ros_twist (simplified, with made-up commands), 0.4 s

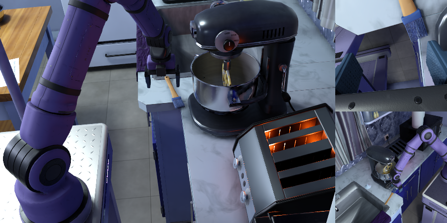R 554 404 101, 0 0 -100, 99 -10 0, 94. Camera 559 -749 920, 0 77 -64, 100 -6 -7

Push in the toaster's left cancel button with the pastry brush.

twist: {linear: {x: 0.013, y: 0.039, z: -0.030}, angular: {x: 0.00, y: 0.00, z: 0.14}}
gripper: {position: 0.075}
